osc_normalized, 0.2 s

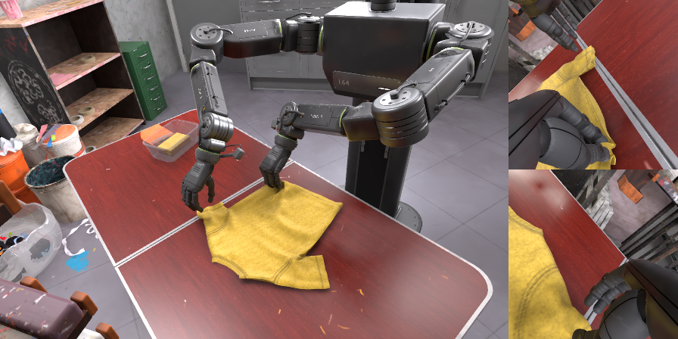R 597 -231 48, 1 0 -100, 100 -7 1, 26, tips 13 20 104, 18 58 105, 3 59 105, -11 59 102, -23 61 91. L 409 -147 18, 0 0 -100, -98 21 0, 0, tips 14 -33 105, 18 -45 106, 2 -41 106, -11 -38 102, -23 -40 92. Base. Camera 987 290 619, -60 -52 -60, -59 80 -10

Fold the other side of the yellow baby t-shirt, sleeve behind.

[-0.003, -0.009, 0.029, -0.004, 0.004, 0.189, 0.35, 0.000, 0.000, 0.000, 0.000, 0.000, 0.000, 0.000, 0.000, 0.000, 0.000, 0.000, 0.000, 0.000, 0.000, 0.000, 0.000, 0.000, 0.000, 0.000, 0.000, 0.000, 1.00, 0.000, 0.000, 0.000, 0.000, 0.000, 0.000, 0.000, 0.000, 0.000, 0.000, 0.000, 0.000, 0.000, 0.000, 0.000, 0.000, 0.000, 0.000]
